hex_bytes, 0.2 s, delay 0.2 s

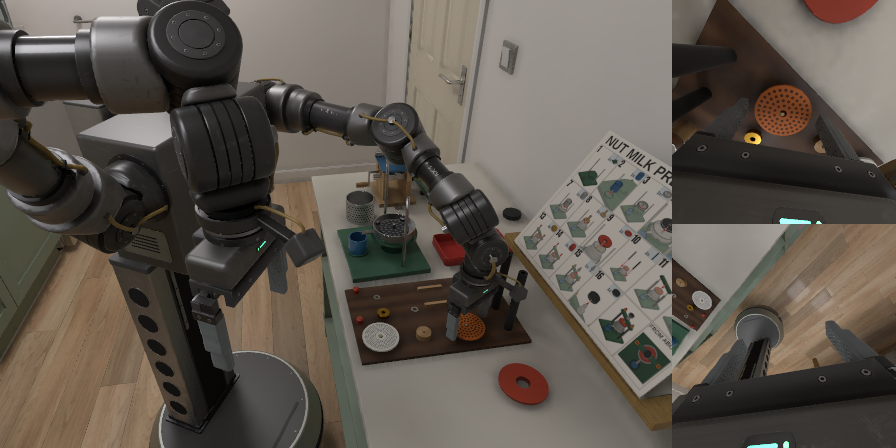R -99 368 357, 0 100 0, -37 0 -93, 110. L 270 730 686, 0 100 0, -78 0 -62, 94. Base. Camera 768, -1 56 83, 100 2 0

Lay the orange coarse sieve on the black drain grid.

800800800800800800000800800800800800800556800800800
